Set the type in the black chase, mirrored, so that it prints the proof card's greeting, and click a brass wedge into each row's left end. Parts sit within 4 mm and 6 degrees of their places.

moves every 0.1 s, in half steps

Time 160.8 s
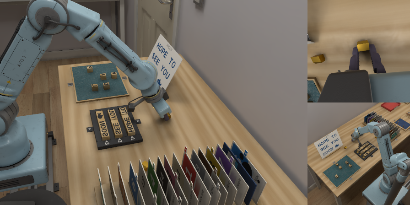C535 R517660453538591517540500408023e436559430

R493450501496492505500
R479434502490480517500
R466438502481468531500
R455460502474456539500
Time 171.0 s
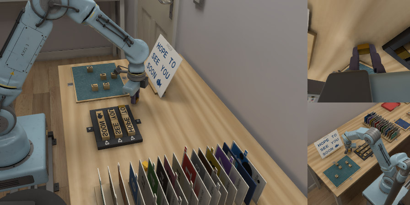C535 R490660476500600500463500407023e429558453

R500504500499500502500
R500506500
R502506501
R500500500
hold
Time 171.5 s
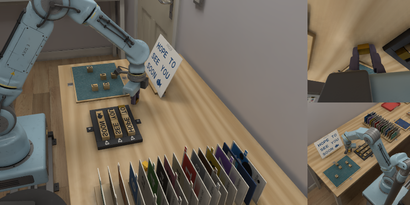C535 R490660476500600500463500407023e429559453

hold
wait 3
R500500500500500500510
R500500500500500500507
hold
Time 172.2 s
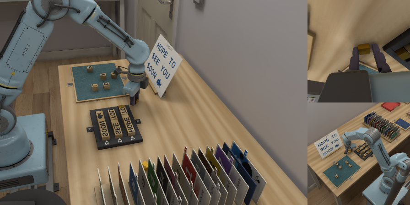C535 R490660476500600500463500407030e429559453

hold
hold
R501490503
R501476503502500501504
R501458503506500511500
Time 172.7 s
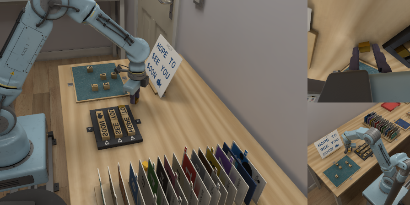C535 R491658477499600500463500407033e428558452

R502442501511500529500
R503454499517500545500
R503478499523498556500
R504492500525498562500e594558453
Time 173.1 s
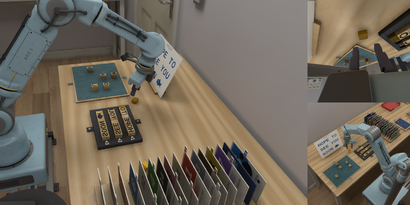C535 R491649477469594512463500407034e437562448

R502498501526500564500e605574429
R503504497528500570500e612594419
R503510497528500568500e602602430
R503516497522500554500e575590455
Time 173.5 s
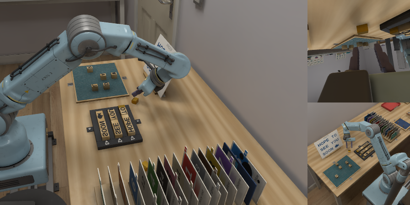C535 R491649477433569526463500407034e459581433

R503522499515500535500
R500518500509500519500
hold
hold
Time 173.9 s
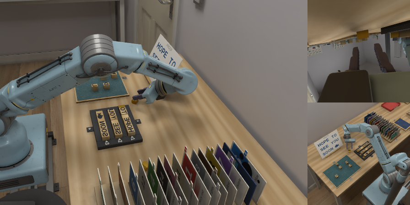C535 R491652476419550532463501407034e466590430

hold
hold
R500502500
R500514500
R499526502
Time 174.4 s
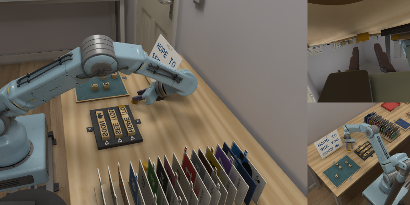C535 R491654476420550532463501407034e466590430

R499528502497500501500
R500524500
R500516500500500500500
R500510500
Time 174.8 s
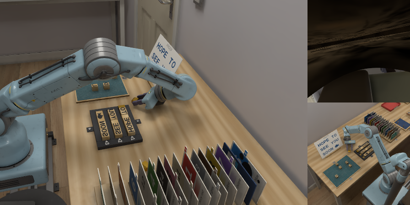C535 R491659476419550532463500407034e467593430

hold
hold
hold
R502500501500500500481
hold
